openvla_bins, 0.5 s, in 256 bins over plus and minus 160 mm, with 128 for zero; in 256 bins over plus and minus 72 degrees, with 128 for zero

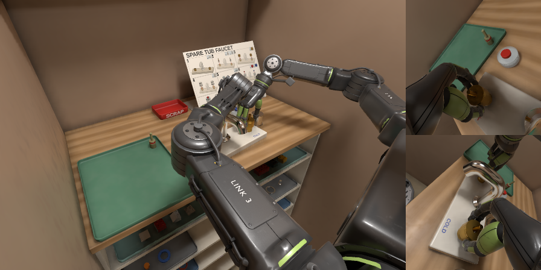R 182 -54 842, 3 82 57, -84 33 -44, 38, tips 15 20 125, 24 72 126, 7 74 126, -10 40 66, -21 40 59. L -1 26 723, 1 83 56, 98 -11 14, 38, tips 15 -19 125, 24 -73 125, 6 -72 125, -10 -40 66, -21 -39 59. Base. Camera 505, -1 -82 -57

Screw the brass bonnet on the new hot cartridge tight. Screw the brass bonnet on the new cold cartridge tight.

127 129 128 130 192 173 54 130 142 123 127 122 126 127 120 125 128 128 125 129 128 126 127 127 129 129 192 172 54 129 114 124 127 136 126 128 137 126 128 128 125 128 127 125 128 128 128
